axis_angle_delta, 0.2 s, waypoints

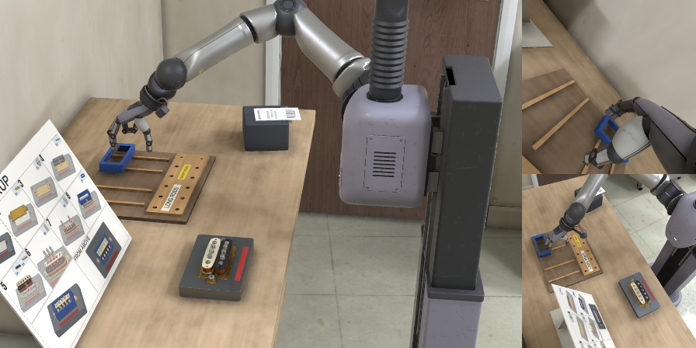R 602 -195 949, 0 0 -100, 100 -4 0, 65, tips 12 0 105, 20 78 106, 5 78 105, -9 34 55. Base. Camera 120 1548 1809, 9 -88 -46, -99 -11 1

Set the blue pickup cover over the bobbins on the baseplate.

position: 4.2 -5.7 -0.5; rotation: -0.78 0.49 0.40 0.2; thumb: 0.0 0.0 0.0; index: 0.0 0.0 0.0; middle: 0.0 0.0 0.0; ring: 0.0 0.0 0.0
base: 0.0 0.0 0.0
